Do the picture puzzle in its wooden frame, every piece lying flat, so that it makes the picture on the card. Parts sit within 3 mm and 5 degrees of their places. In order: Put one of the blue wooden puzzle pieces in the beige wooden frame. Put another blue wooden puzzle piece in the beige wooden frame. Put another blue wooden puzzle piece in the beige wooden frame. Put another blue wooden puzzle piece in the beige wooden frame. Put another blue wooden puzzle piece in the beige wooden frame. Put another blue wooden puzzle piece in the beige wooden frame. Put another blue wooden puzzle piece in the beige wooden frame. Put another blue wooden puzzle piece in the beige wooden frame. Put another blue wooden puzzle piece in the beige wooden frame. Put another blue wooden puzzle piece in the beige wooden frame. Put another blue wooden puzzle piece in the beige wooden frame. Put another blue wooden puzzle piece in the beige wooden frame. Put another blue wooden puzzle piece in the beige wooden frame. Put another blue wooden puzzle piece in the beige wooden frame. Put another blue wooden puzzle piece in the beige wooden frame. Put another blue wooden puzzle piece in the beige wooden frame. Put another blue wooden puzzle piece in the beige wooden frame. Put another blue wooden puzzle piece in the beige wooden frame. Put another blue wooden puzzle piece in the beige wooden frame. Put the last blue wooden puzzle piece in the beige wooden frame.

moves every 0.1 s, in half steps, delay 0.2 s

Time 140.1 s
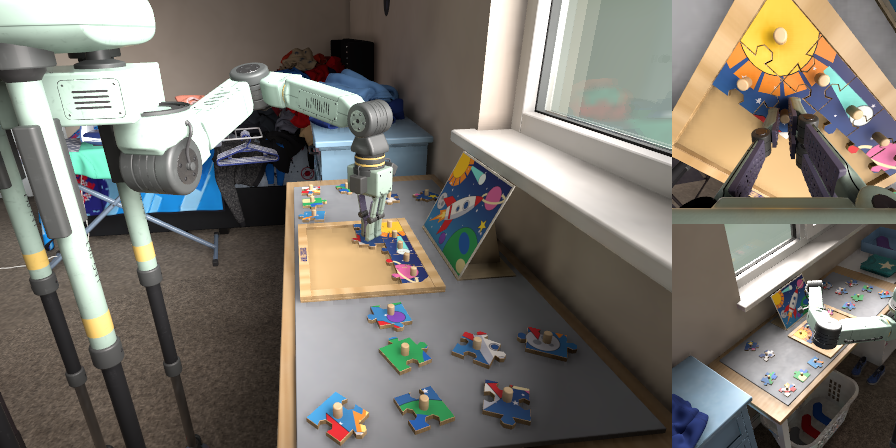C524 R513604472500600500573500431009e445532530

R500498500500500500508
R501494498
R502484501
R504470506
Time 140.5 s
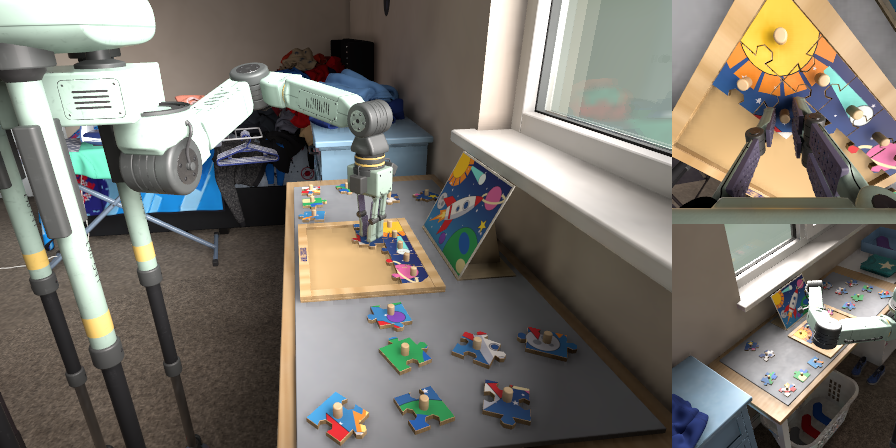C524 R513603472500600500573500431025e445531530

R506464520
R510466544
R518474575
R525486602500502500500
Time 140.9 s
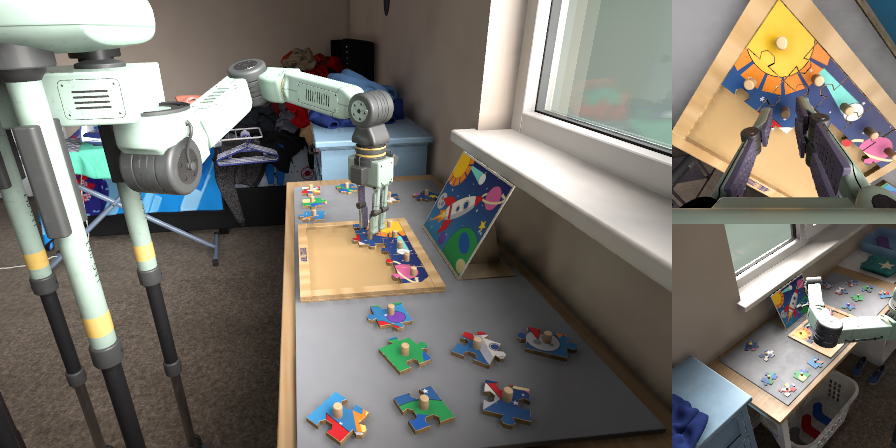C524 R514597475500600500573500431027e442529531

R531496623
R534502631500502500500
R533502633500504500500
R534504635
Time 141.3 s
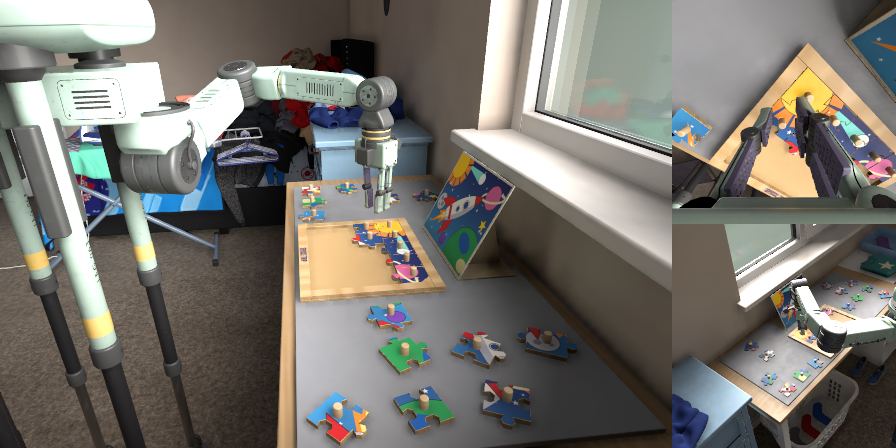C524 R519594495500600500572500431027e437531533

R532506630503502499500
R530510616
R524512591503502499500
R517510563
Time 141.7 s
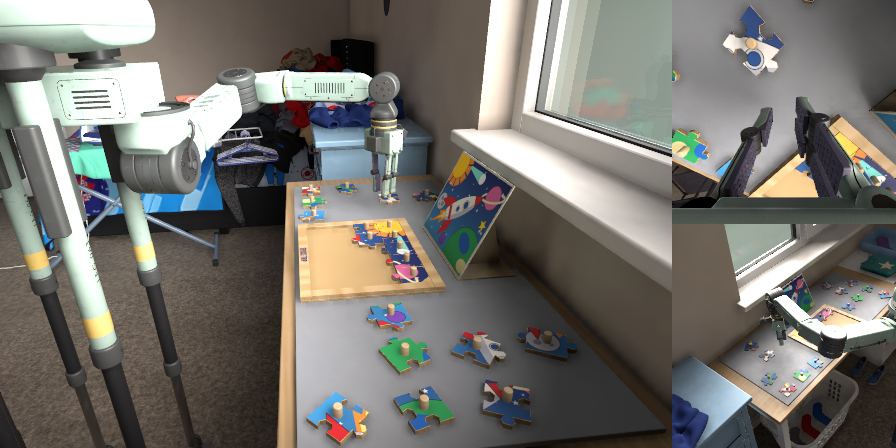C524 R526595526500600499570499429027e437536534

R509506533
R505502513
hold
hold
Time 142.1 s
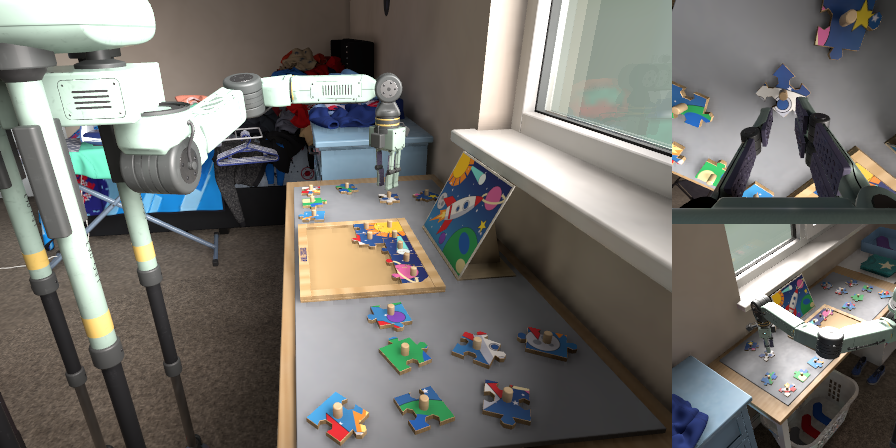C524 R529597538500600499570500429027e439538534

hold
R505508504
R509518509500500500495
R511530510
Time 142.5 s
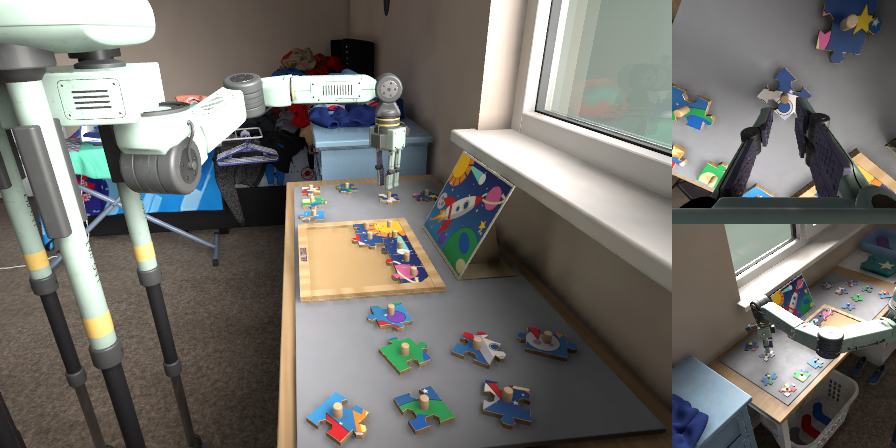C524 R529597538500600500570500429027e439538534

R510534507500500500493
R506528505
R502518501500500500488
hold
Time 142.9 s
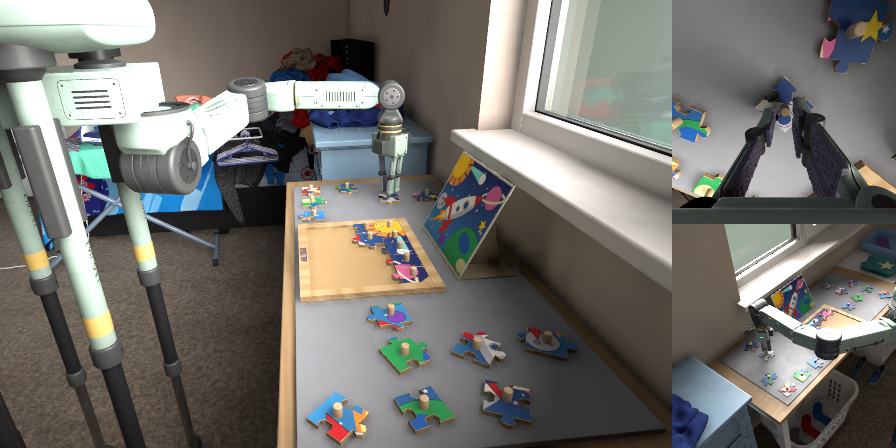C524 R531603540500600500570500429020e441541534

R500502500
hold
hold
R500500500500500500497
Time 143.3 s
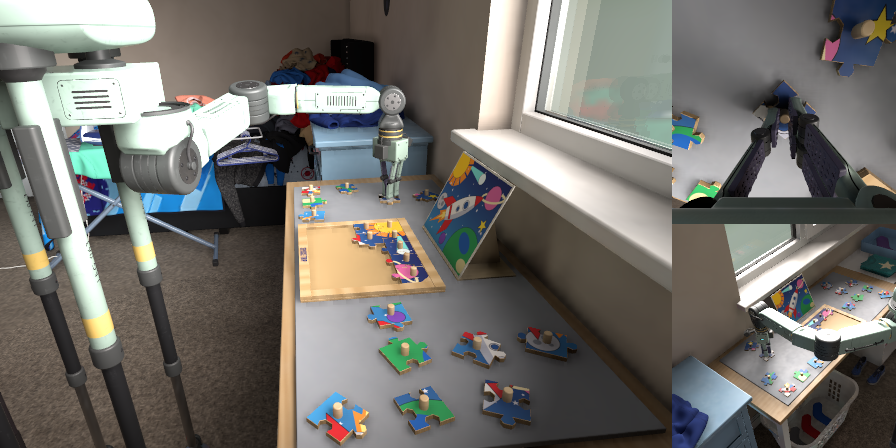C524 R532605540500600500570500429010e442542534

R500498500500500500497
R500488500500500500497
R500476500
R499458497
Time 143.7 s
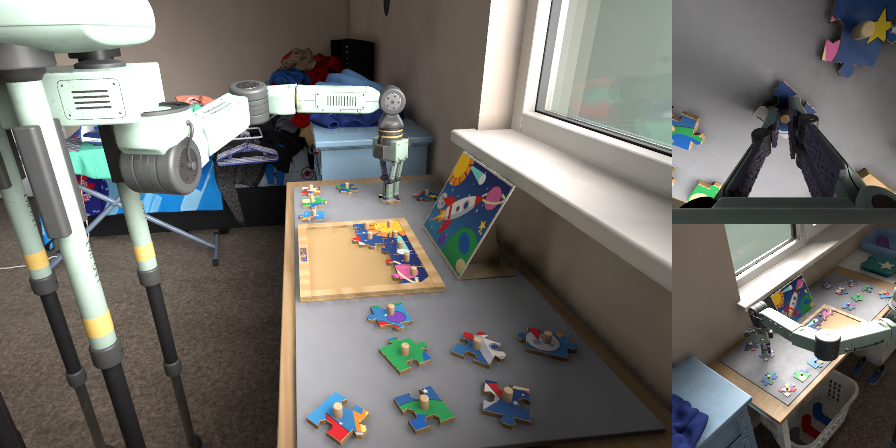C524 R532605540500600500570500429010e442542534

R497448488
R493456468
R489472444500498500500e491486500
R483488415
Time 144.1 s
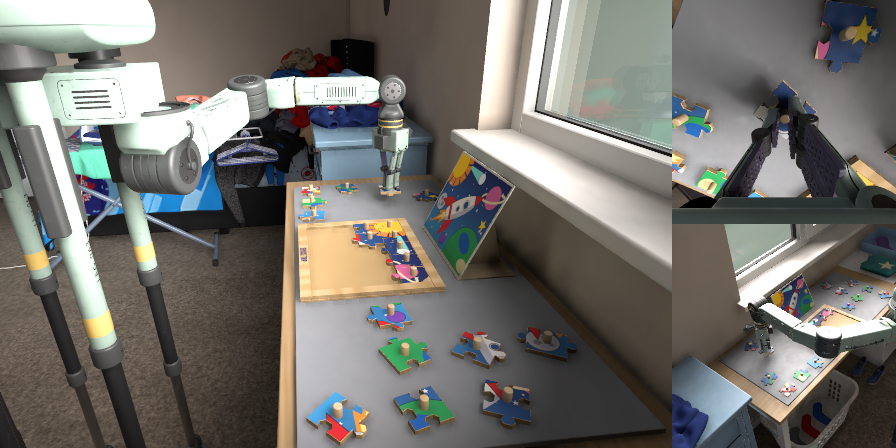C524 R531597539500600500570500429009e441538533

R476496391500496500500
R474498377
R474500373499496502500
R472502367499496502500
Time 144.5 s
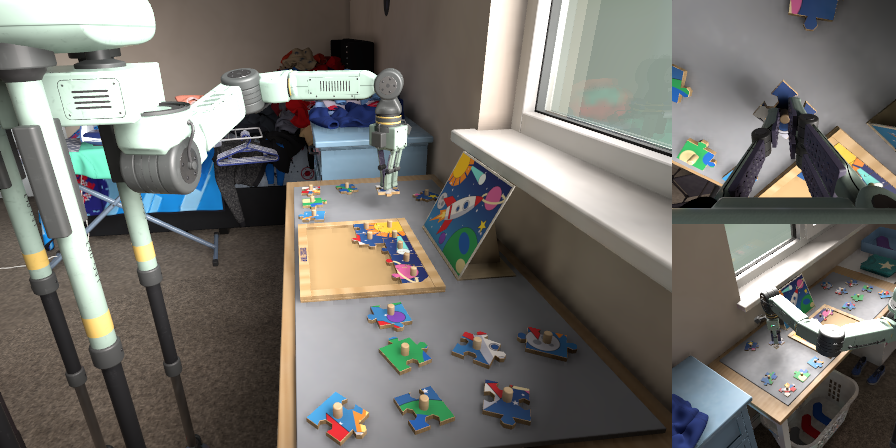C524 R528593522500600501571500430009e438534534

R473500366497496501500
R473500370497494501500
R473500368
R473500375497496501500e543488478
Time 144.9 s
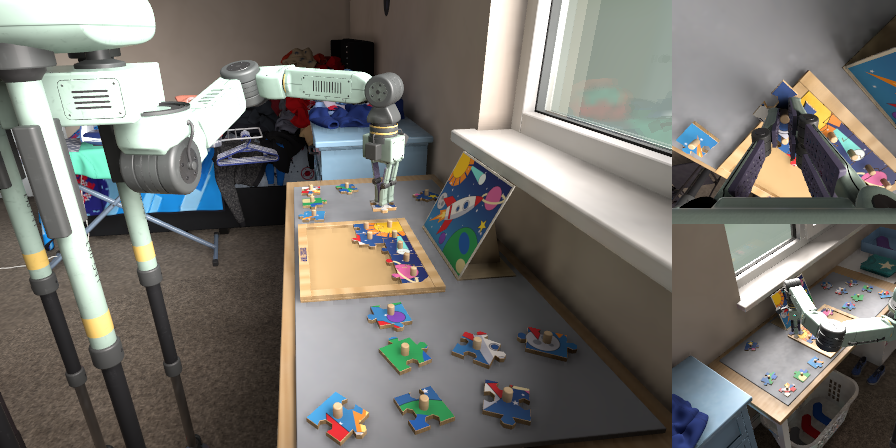C524 R522593494500600501573500432009e440530532

R476500387e546490477
R482502407498498499500e544502481
R488506437500498500500e540526490
R493520463e529538498
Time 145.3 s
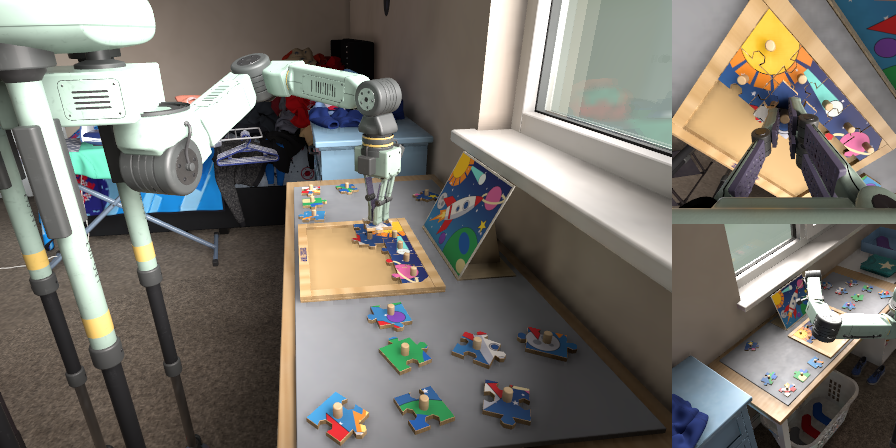C524 R516593467500600500575500434009e449526527

R498534486
R499534497
R500526500
R501516498
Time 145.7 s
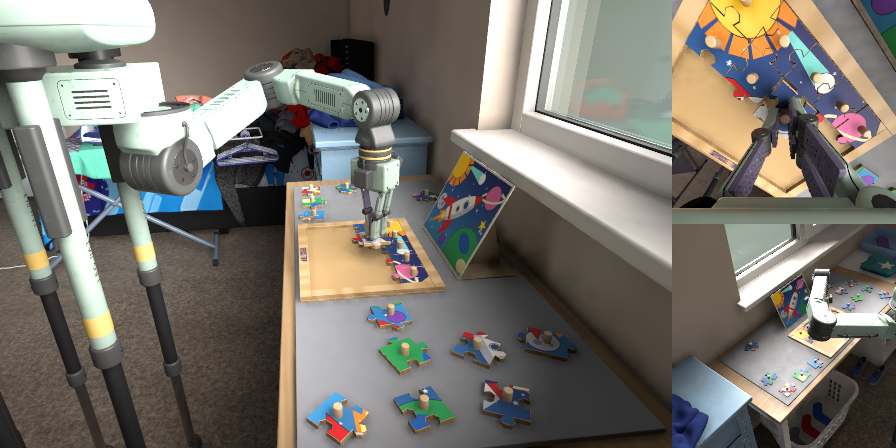C524 R515598458500600501576500435009e455532526

hold
hold
hold
R499500502500502500500
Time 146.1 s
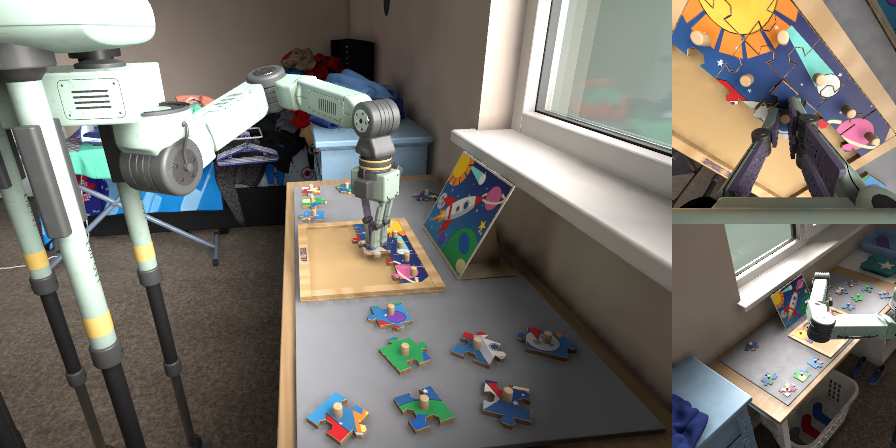C524 R515601458500600500576500435009e456533526

R499502502500506500500
R497506501498506499500
R498510499
R500512500
R500512500
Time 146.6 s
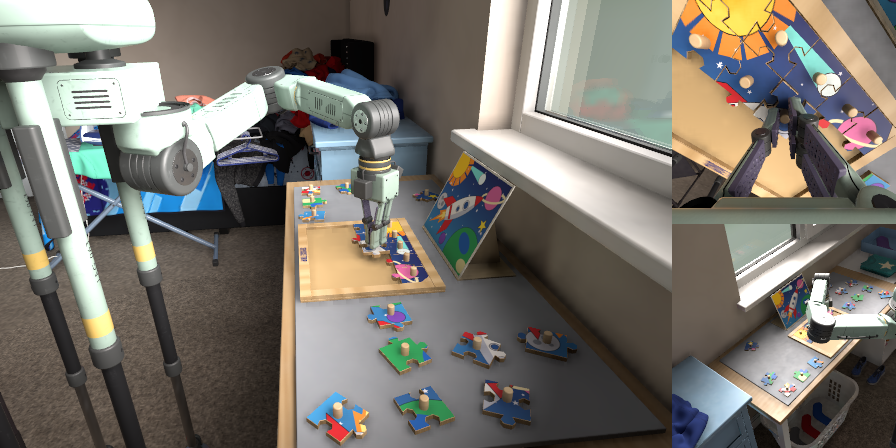C524 R514602458500600500574500432009e455534526

R500508500
hold
hold
R500502500500500500509
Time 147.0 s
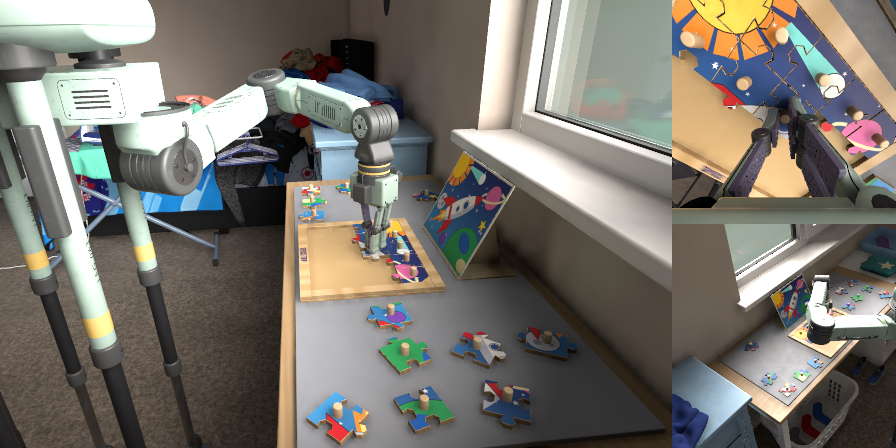C524 R514604458500600500574500432009e455535527

hold
hold
hold
R500496500500500500508
R500492500
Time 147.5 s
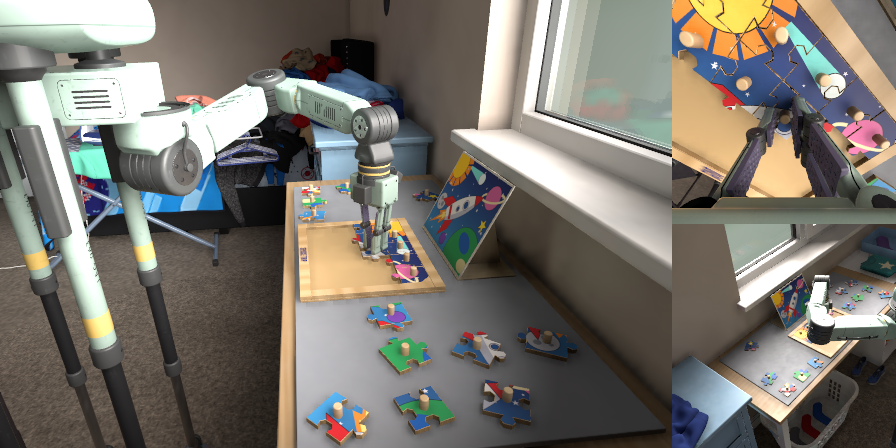C524 R514604458500600500574500432019e455535527

R501484498
R503476495
R507470477
R513468453
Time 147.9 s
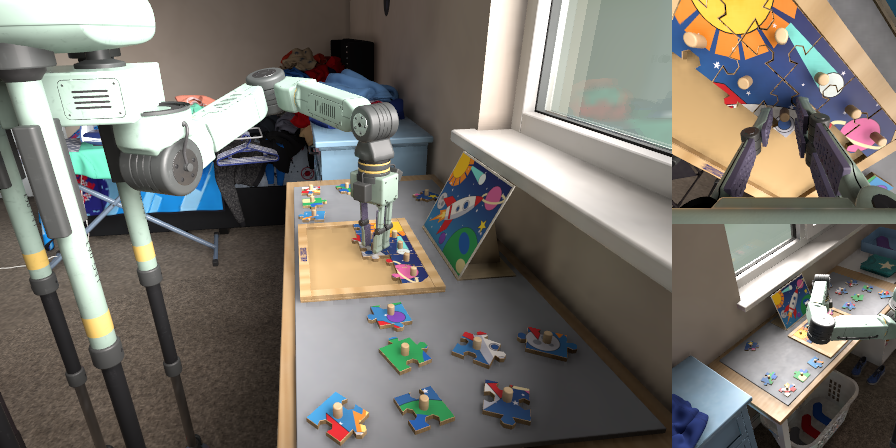C524 R514602458500600500574500432027e455534527

R521472426502502501500
R531482402
R536490382500502500500
R538496372
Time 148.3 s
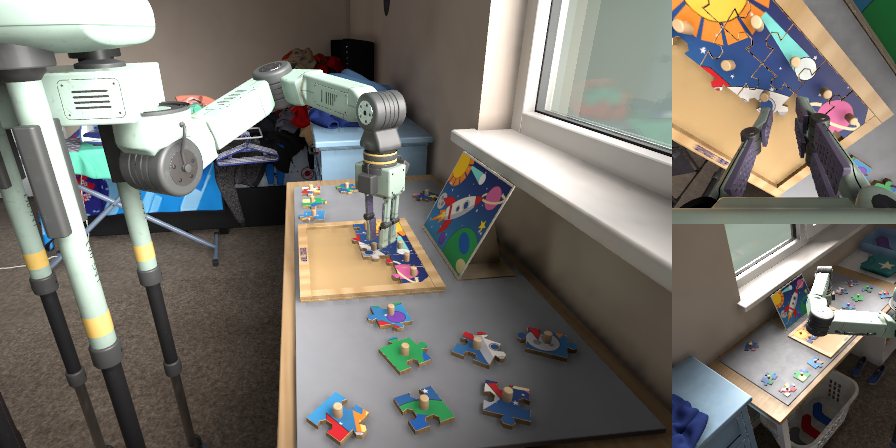C524 R518595446500600500573500432027e468529517

R538500372498502499500e585504403
R539500370e580510396
R539500370499502497500e570508389
R538502368499504497500e562508383
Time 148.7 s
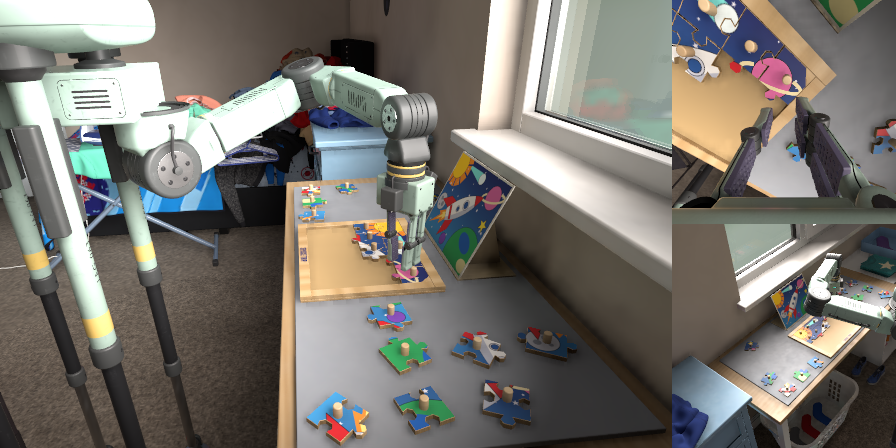C524 R526595418499600500572501431027e487529495

R538502368e553512377
R538504372498502499500
R540506368498502499500
R540508373499502497500
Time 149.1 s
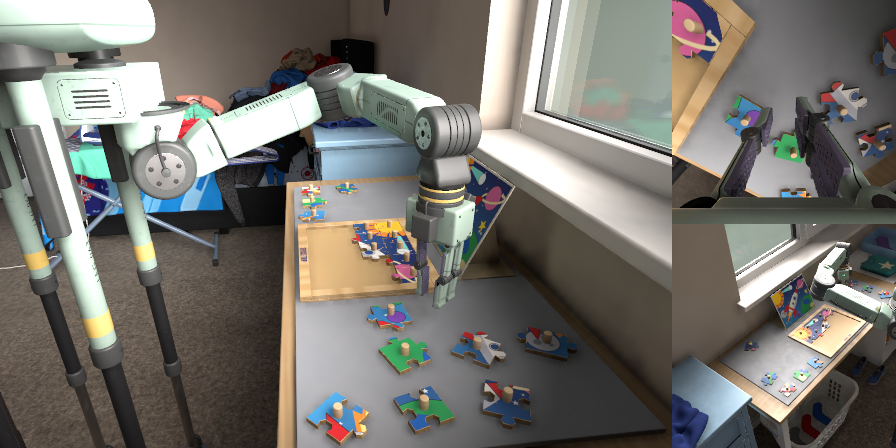C524 R535595390499600500571501429027e499531468

R537508378499502497500
R532508398499502497500
R526508422
R517508450
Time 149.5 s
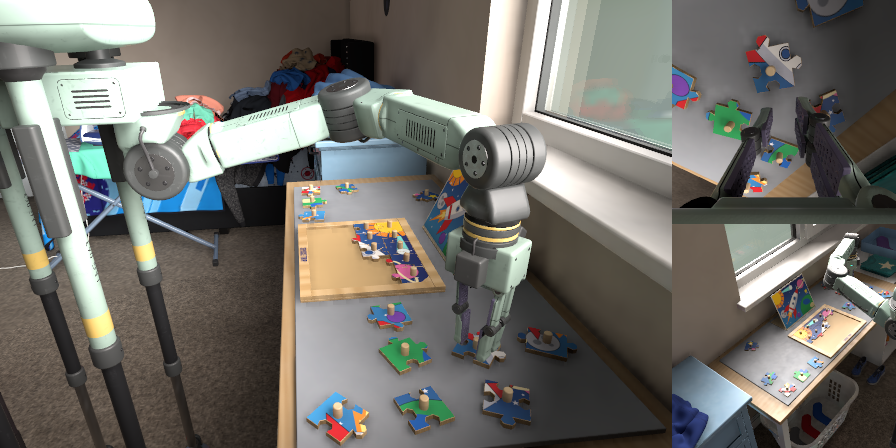C524 R542596366499600500570501428027e502535446

R511504472
hold
hold
hold
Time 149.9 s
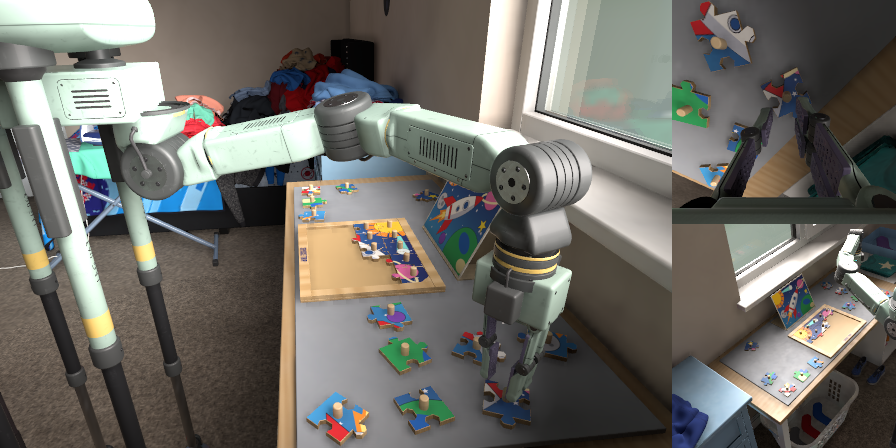C524 R546597353499600500569501428027e501538431

hold
R506508505
R513518510500500500495
R512530512
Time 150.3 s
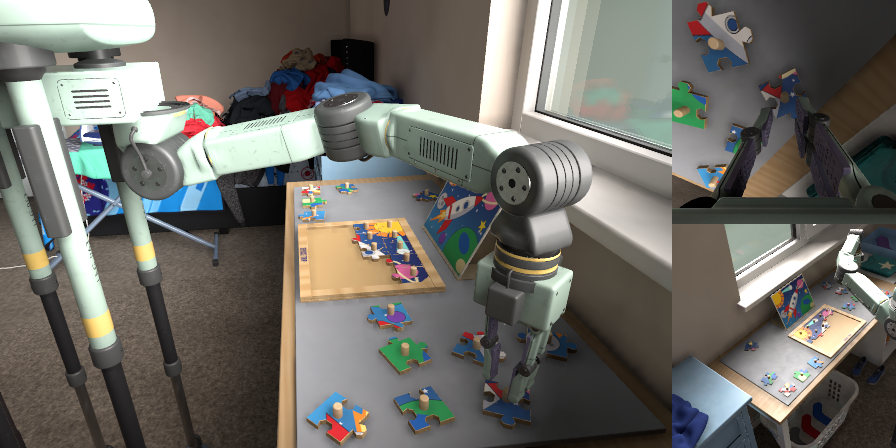C524 R546597353500600500569500428027e501538431

R509534509500500500493
R506528505
R503518504500500500488
R500508500
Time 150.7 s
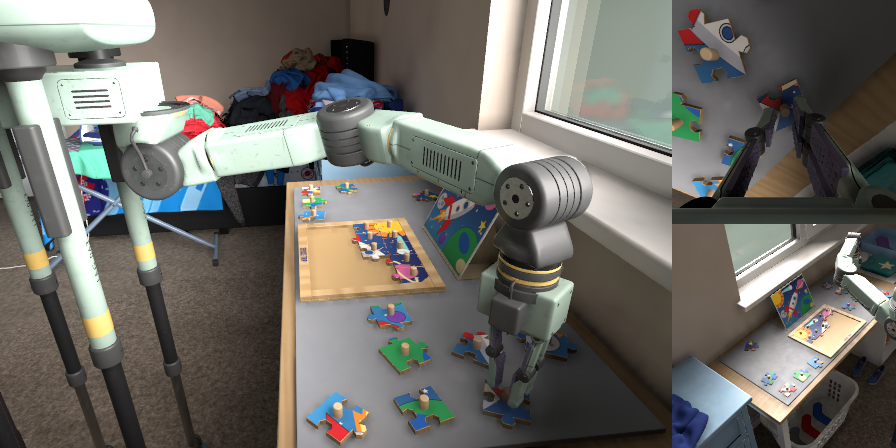C524 R549603355500600500569500428019e502541433

hold
hold
hold
R500500500500500500497
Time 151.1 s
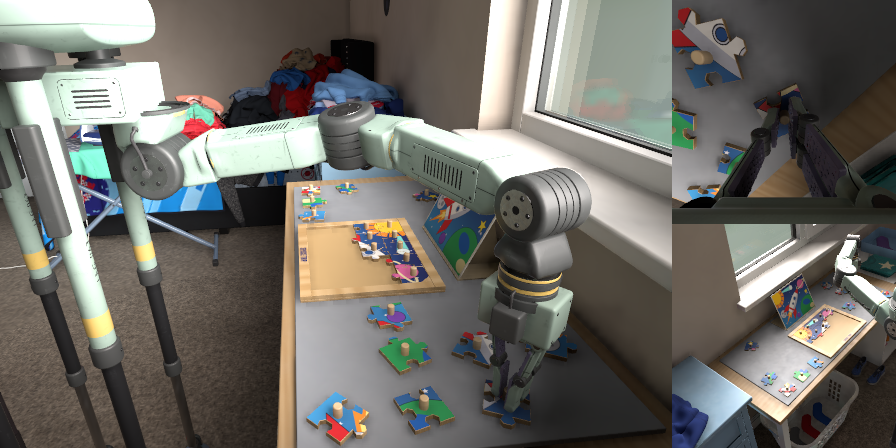C524 R549605355500600500569500428010e502542433

R500498500500500500497
R500490500500500500497
R499478502500500500497
R498460504500502500497
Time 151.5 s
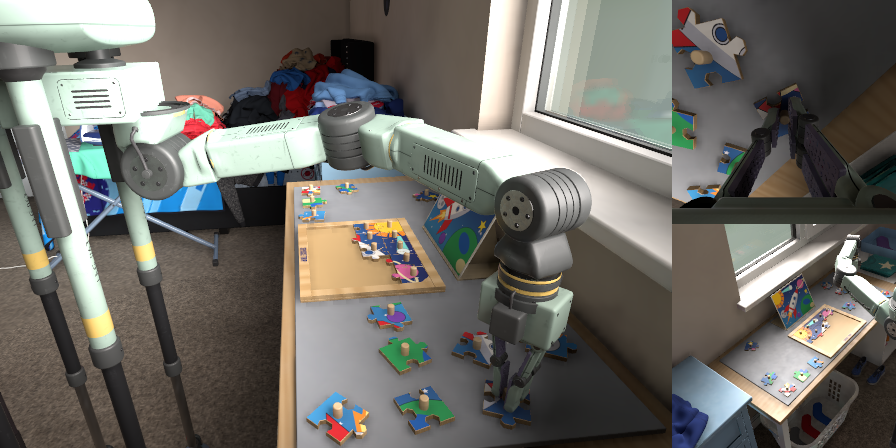C524 R549605355500600500569500428010e502541433

R496448509500504500497
R492454527500508500497
R483470550500514500497
R473486576500524500500
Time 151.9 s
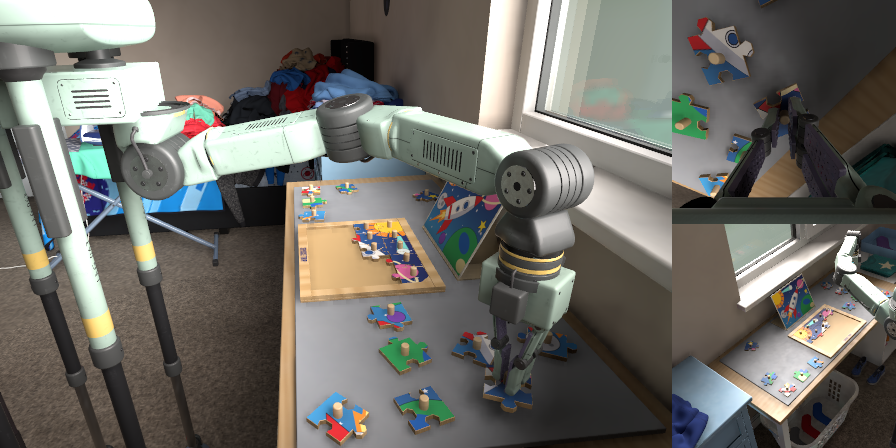C524 R548596357500600500568500426010e502536436

R464494600500532500500
R459500616501540503497
R456500623501546503497
R456500621501548503497e474504627
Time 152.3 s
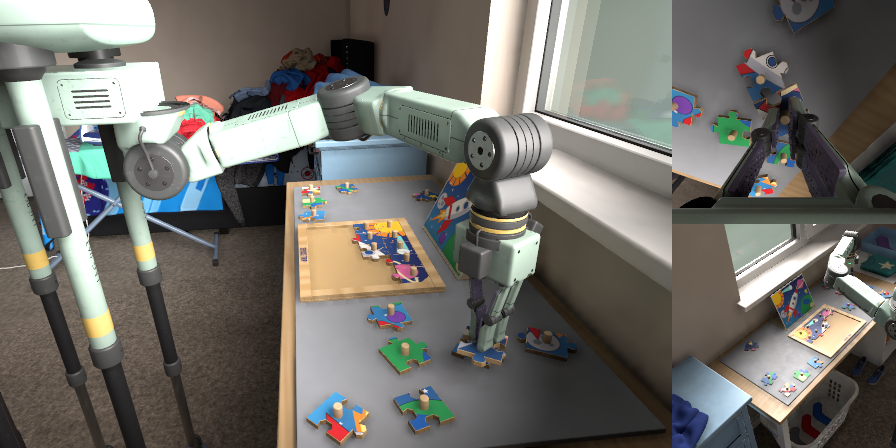C524 R541593375501600500552499415010e501532460

R457500625501550503497
R456502627501552503497
R456502623501552503500
R456502621501550503497
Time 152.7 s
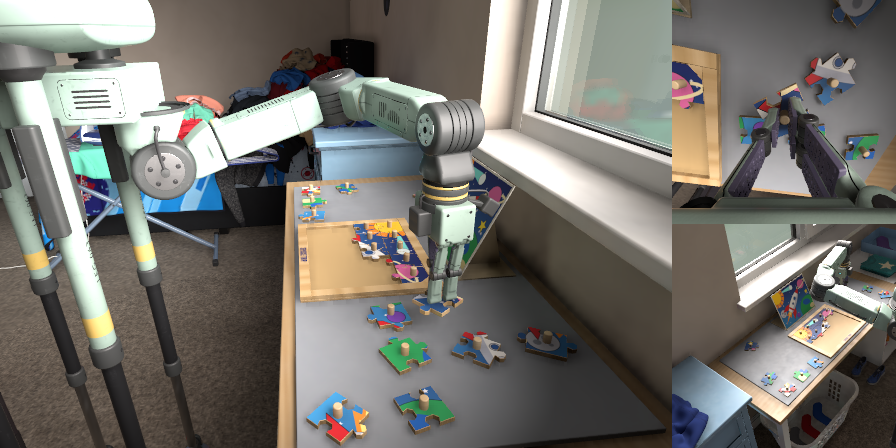C524 R532593402501600499518499402010e493533488

R455500625501548503497
R457500615501542503497
R462502604502534501497
R472504582502526501497
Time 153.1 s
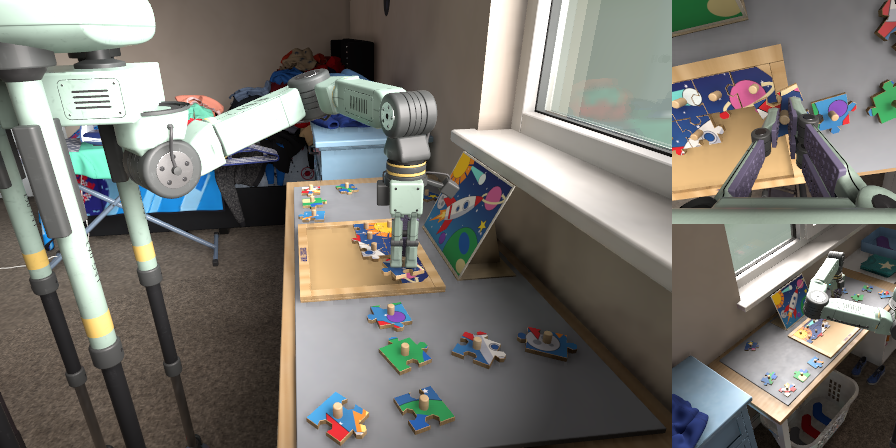C524 R523593425501600499486499401010e481534506

R480506557501518503497
R490520531501510503500
R496534514
R498536504502502501500e503522504
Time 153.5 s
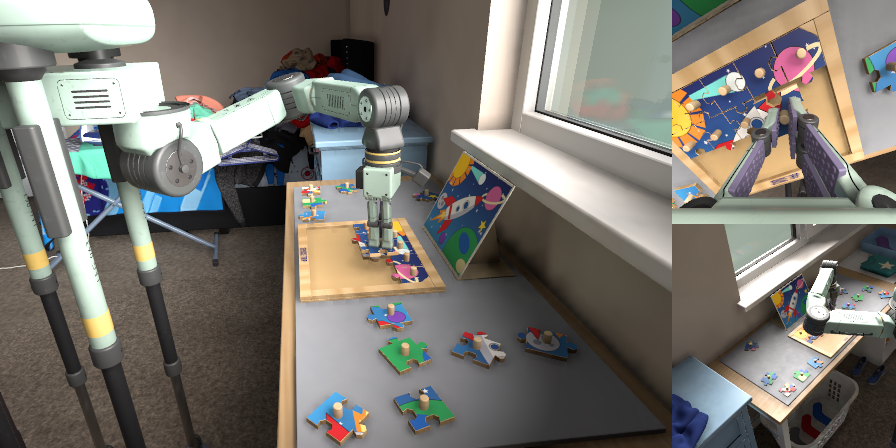C524 R517594442500600499466499406010e468537519

R500526500
R500514500
hold
hold
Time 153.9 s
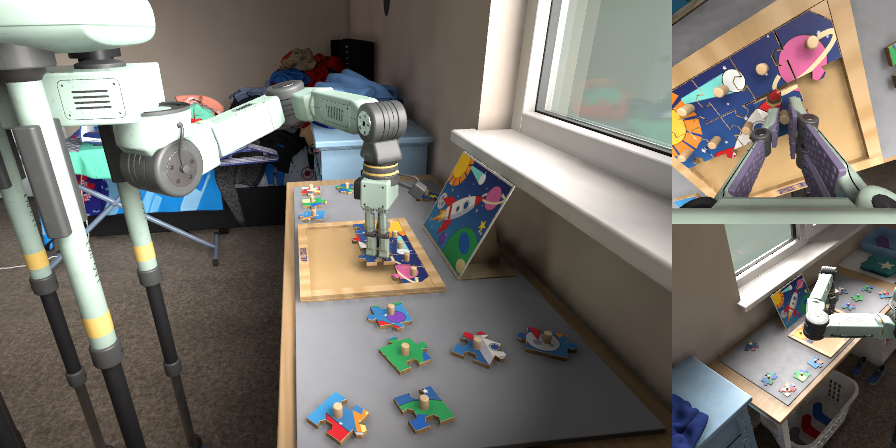C524 R516600444500600500464500407010e468541521

hold
R501500498500498500500
R503502499
R503506499500498500500
R500510500
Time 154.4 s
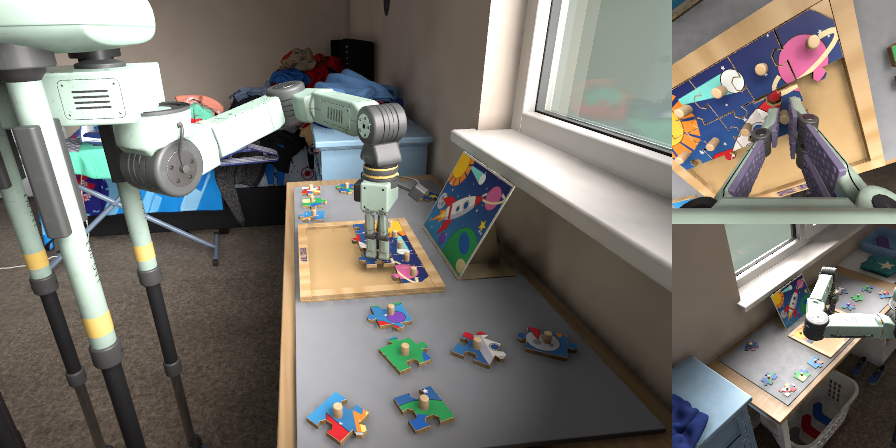C524 R516601444500600500465500406010e468541520

R500512500
R500512500
R500508500
R500504500
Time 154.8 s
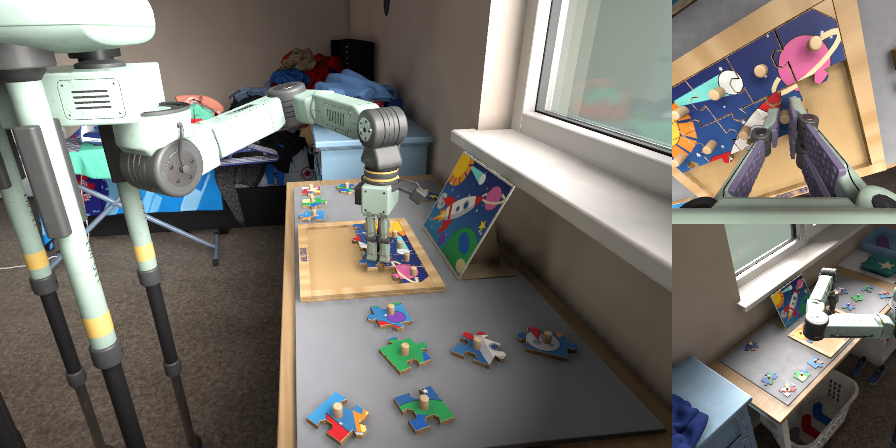C524 R516603444500600500465500406010e468542520

hold
hold
hold
R500502500500500500509
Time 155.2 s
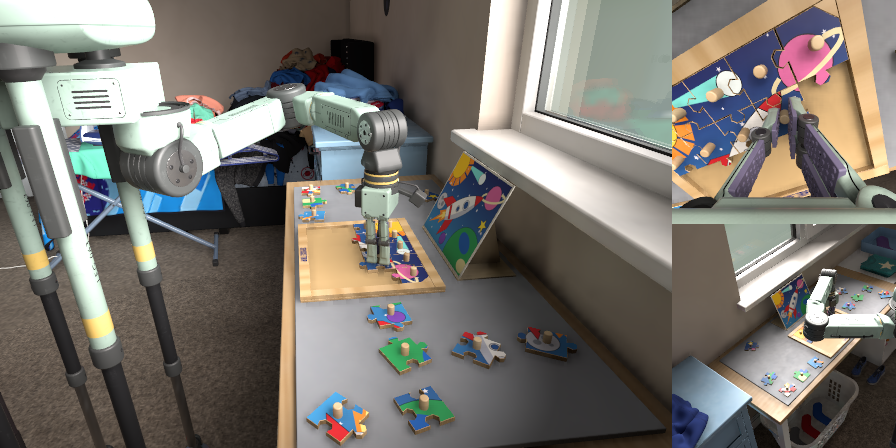C524 R516604444500600500465500406009e468543521

hold
hold
hold
R500494500500500500508
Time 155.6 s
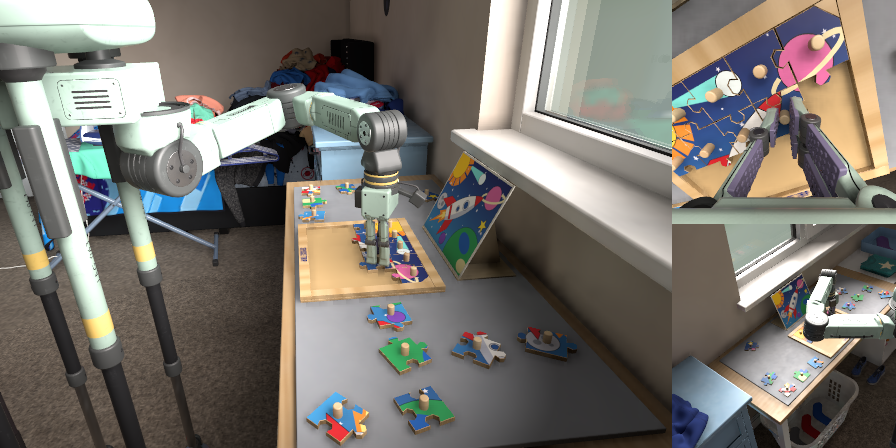C524 R516604444500600500465500406019e468543521

R501484503
R502468514500498500500
R505450531
R515434553500496500500
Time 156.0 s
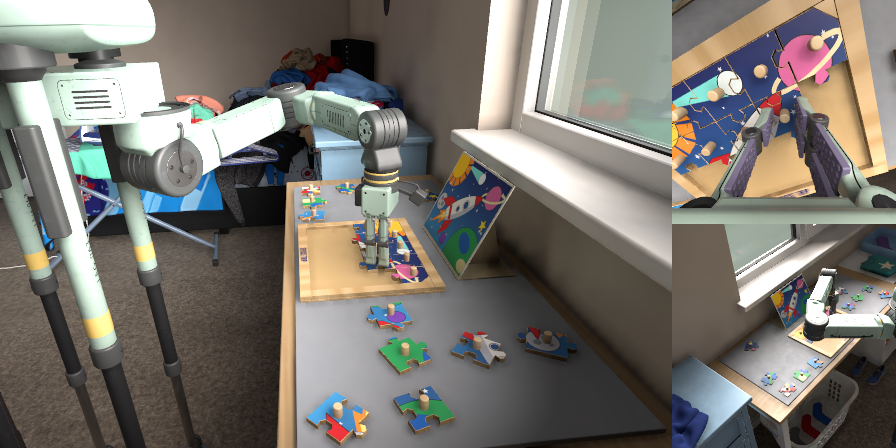C524 R516603444500600500465500406027e468542521

R521426578500492500500
R523436597500490500500
R528450615500486500500
R530470620500484500500
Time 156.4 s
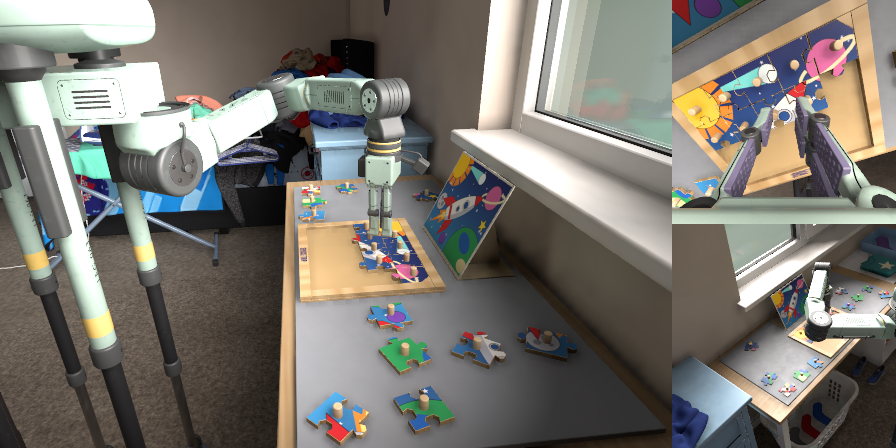C524 R520588458500600500470500405027e458535526

R529488622502484501500
R526498623502484501500e467512518
R526502627502482501500e470516517
R525502631503482499500
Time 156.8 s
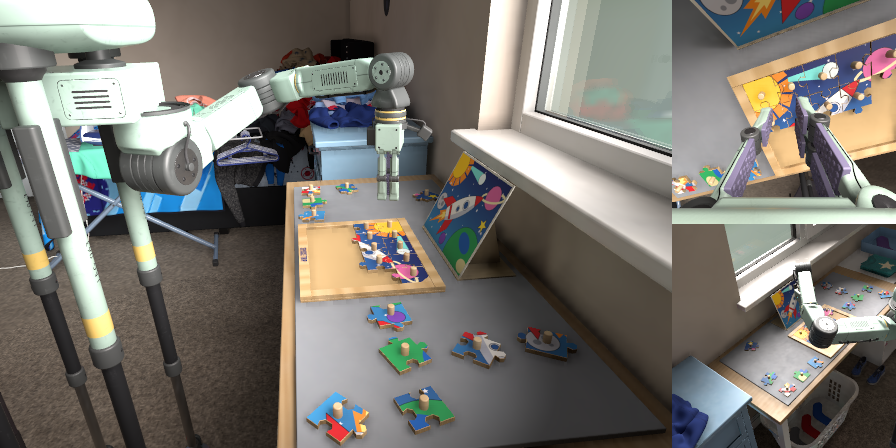C524 R525582481500600499479499402027e450535529

R525504631503482499500
R529508631501484498500
R538514635501486498500
R549524622502490501500
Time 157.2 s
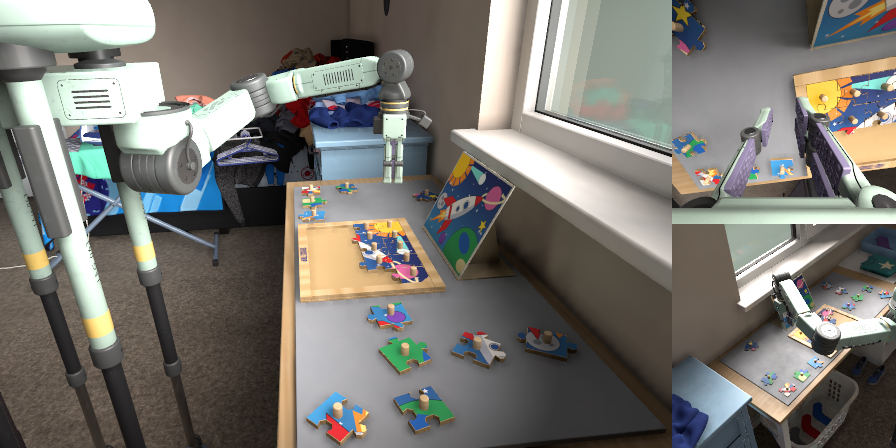C524 R530582508500600499492499400027e444538532

R558532607503492499500
R565540579503494499500
R566542548
R563542525
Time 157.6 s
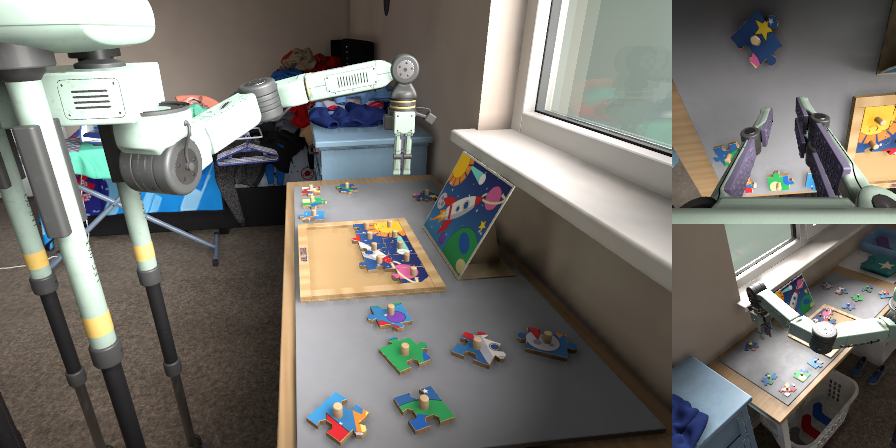C524 R540587535499600498501498400027e451541530

R553536509
R540524503
R527516499
R514510498
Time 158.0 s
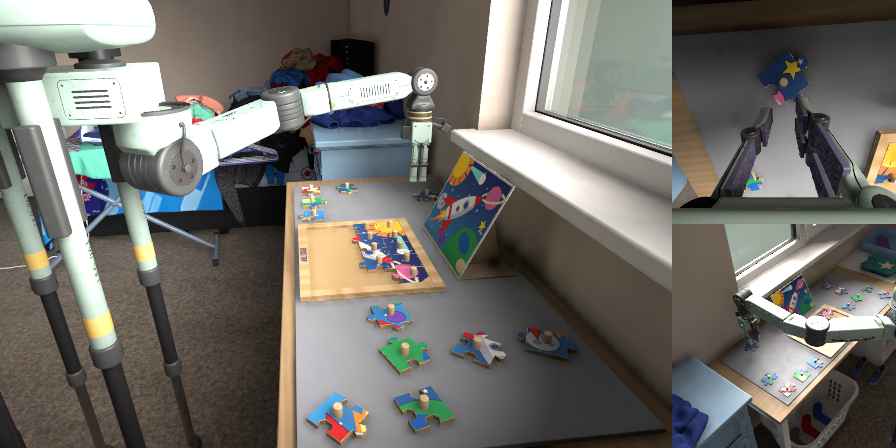C524 R552595543499600498502498400027e465545523

hold
hold
R503500499
hold
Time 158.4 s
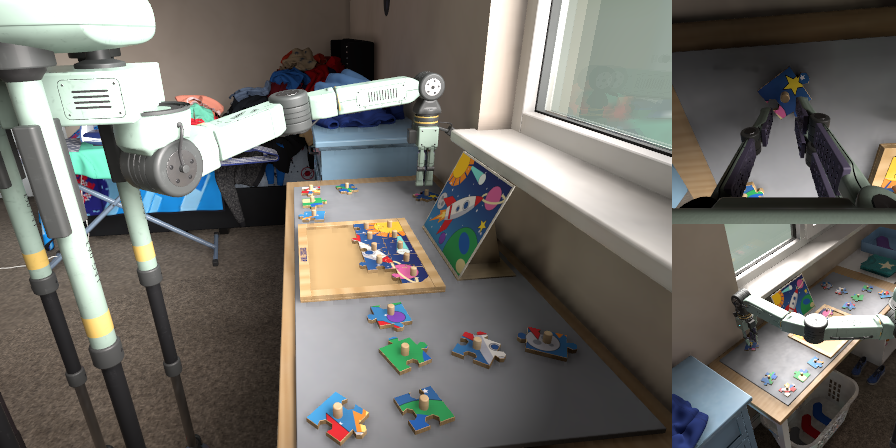C524 R555597543500600499502499400027e468546521

hold
R507508499
R513518500500500500496
R515530501
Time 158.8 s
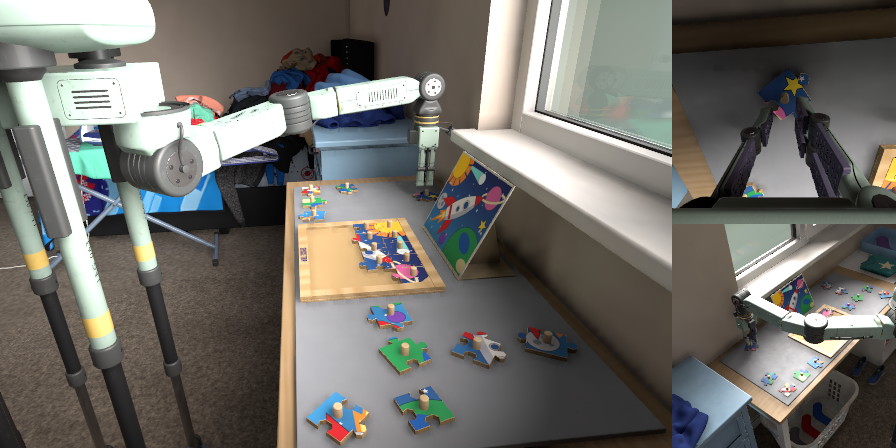C524 R556597543500600500502500400027e469546521

R513532501501500498493
R507528499
R502518501500500500488
R500508500
